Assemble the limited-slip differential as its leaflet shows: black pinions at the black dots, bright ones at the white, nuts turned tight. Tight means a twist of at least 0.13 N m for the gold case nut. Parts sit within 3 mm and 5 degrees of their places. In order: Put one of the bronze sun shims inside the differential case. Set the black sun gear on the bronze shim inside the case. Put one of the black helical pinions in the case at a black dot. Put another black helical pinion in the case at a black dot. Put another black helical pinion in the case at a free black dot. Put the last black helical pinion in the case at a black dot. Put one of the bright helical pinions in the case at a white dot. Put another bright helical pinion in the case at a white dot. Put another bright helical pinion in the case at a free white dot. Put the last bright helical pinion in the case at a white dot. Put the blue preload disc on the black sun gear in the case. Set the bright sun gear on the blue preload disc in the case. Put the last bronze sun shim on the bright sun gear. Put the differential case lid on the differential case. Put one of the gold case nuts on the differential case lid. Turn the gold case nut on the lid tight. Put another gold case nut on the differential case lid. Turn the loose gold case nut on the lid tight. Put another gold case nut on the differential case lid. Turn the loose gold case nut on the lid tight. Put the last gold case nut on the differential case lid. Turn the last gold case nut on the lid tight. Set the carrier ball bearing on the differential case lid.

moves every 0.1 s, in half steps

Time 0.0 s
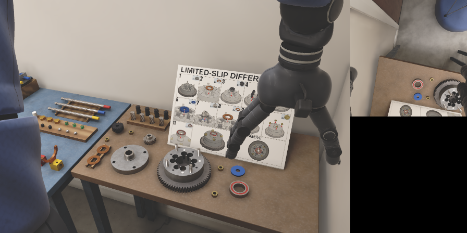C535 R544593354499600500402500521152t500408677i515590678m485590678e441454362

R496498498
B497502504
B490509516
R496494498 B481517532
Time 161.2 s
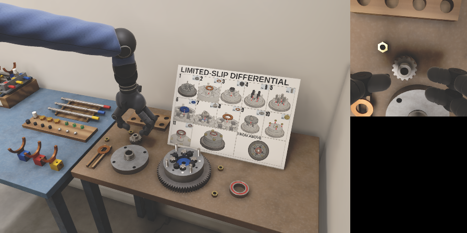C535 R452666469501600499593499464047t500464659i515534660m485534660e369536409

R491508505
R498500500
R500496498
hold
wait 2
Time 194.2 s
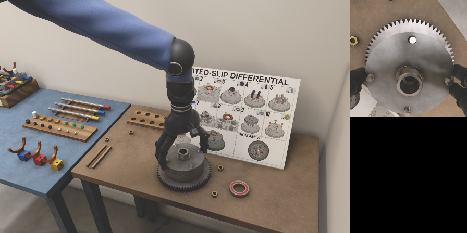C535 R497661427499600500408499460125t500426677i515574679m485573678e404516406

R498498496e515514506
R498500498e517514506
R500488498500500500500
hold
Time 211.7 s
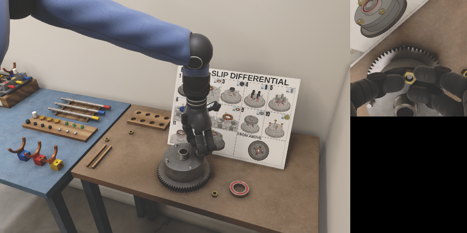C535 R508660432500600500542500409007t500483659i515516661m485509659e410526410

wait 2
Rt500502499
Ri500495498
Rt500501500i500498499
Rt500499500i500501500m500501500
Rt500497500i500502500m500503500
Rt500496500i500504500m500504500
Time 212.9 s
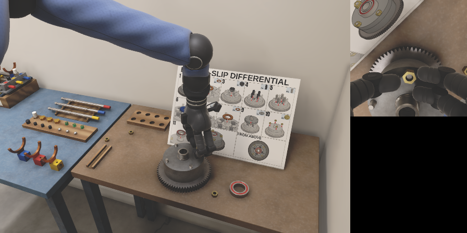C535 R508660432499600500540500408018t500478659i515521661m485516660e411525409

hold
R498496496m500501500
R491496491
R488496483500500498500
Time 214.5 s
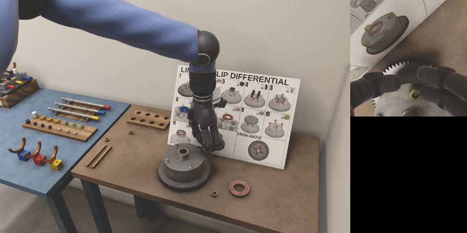C535 R512660437500600500540500408023t500479659i515520660m485528662e416526409

R462498484m500493497
R467498478m500490496
R476496468m500490496
R486496461m500495499
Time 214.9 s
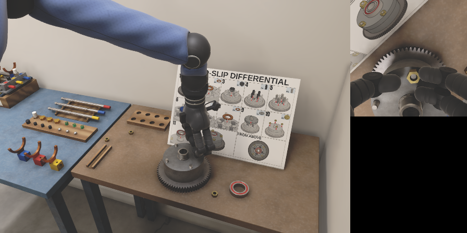C535 R507660432500600500540500409020t500478659i515522660m485519659e409525410

R502498468m500500501
R520498480m500502501
R531498492m500503501
R536498500
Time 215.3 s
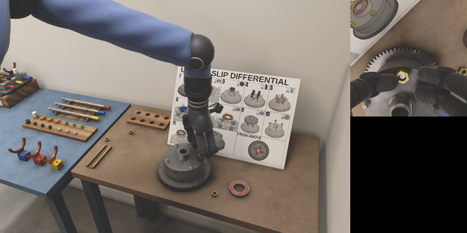C535 R510660430500600500541500409024t500474660i515521660m485520660e411525410

R537498504t500504498
R533498508t500506498e544510499
R525498521t500507497e538506498
R508496537e524510501
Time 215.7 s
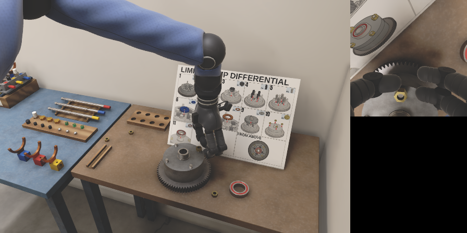C535 R517660433500600500540500408019t500479658i515521660m485521660e418526409

R488496534t500501500
R472496519t500498501
R466496504
R463496494m500496499
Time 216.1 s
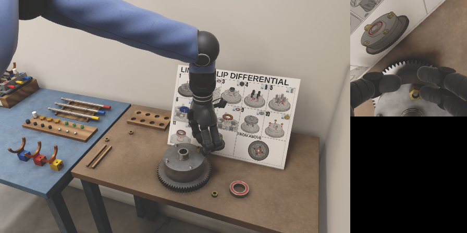C535 R512660436500600500540500408024t500478658i515521660m485528662e415526409

R464496486
R469496477m500489496
R476496468m500490496
R486498461m500495498
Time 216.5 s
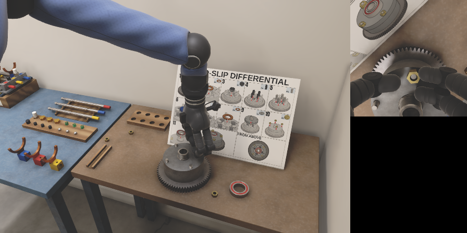C535 R507660433500600500540500409021t500478659i515522661m485519659e409525410

R500498466m500501500
R520496480
R531498492m500503501
R536498500
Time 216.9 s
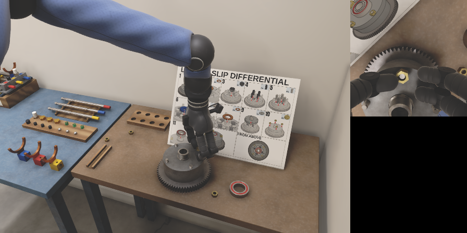C535 R509660429500600500541500409024t500474660i515521660m485520659e411525410

R537498504t500505498e546510499
R535500508e544510499
R523498524t500507498e536512500
R508496537e524512501
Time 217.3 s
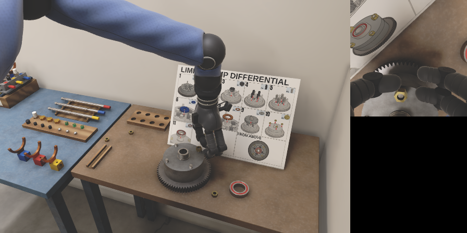C535 R516660434500600500540500408019t500479658i515521660m485521660e418526409

R488494534t500501500
R474496519t500499500
R466496504
R463496494m500496499
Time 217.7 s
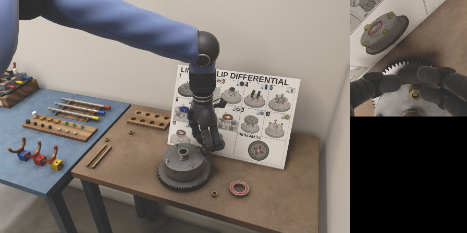C535 R512660436500600500540500408023t500479658i515521660m485528662e416526409

R462498486m500493498
R467498478m500490497
R478498466m500490497
R485498459
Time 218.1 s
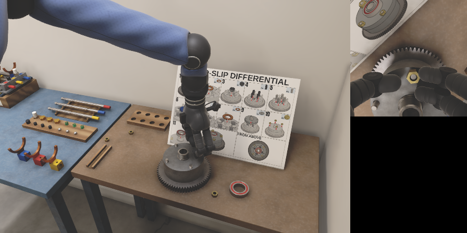C535 R507660432500600500540500409019t500478658i515522660m485519659e410525410

R502496468m500500501
R520496482m500502501
R529498493m500503501
R536498498t500501500m500502500
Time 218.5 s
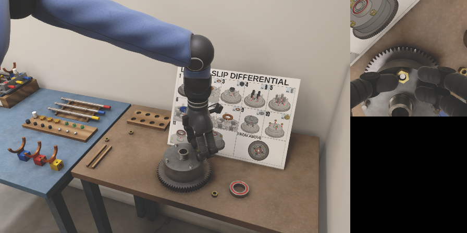C535 R510660430500600500541500409024t500474660i515521660m485520660e411525410

R539500504t500504499
R535500508t500506499e544510499
R525500523t500507498
R508496537
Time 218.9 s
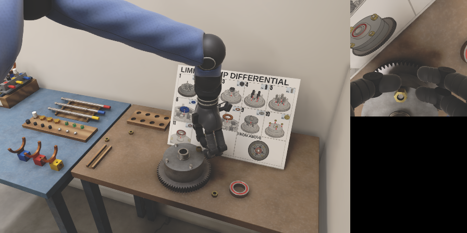C535 R517661433500600500540500408019t500479659i515521660m485521660e418526409

R488494534t500500499
R472496519t500499500
R466496504
R463496494t500499501
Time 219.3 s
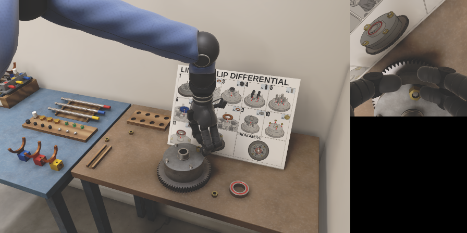C535 R512660436500600500540500408023t500479658i515521660m485528662e416526409

R464496486m500492497
R467498478m500489496
R478498468m500490497
R484498462
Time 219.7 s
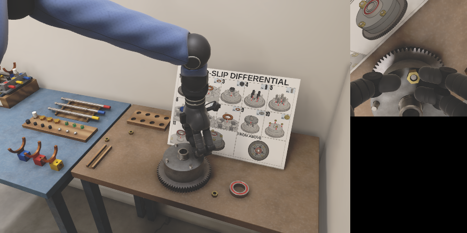C535 R507660432500600500540500409020t500478659i515522660m485518659e409526410

R488498469m500501501
hold
Rm500503501
hold
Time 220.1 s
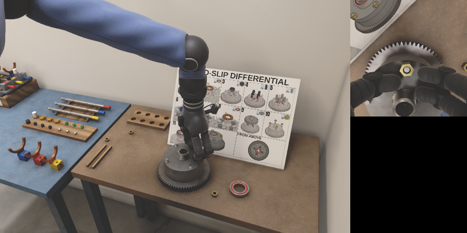C535 R506661430500600500540500408020t500478659i515521660m485520660e408525410

hold
hold
R511496493e524502499
R523496491
R532496494
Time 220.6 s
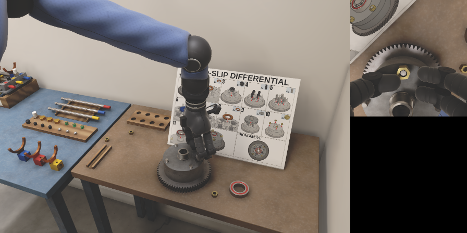C535 R508660429500600500540500408021t500477659i515521660m485520660e411525409

R536496500t500502499
R537498504t500505498
R535500508t500506497
R523500522t500507497
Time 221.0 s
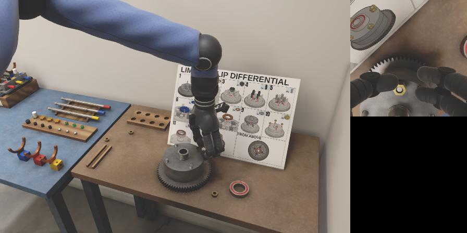C535 R514660431500600500540500409024t500474660i515521660m485520660e417526409

R506496538
R488494534t500500501
R474496519
R466496504t500498501
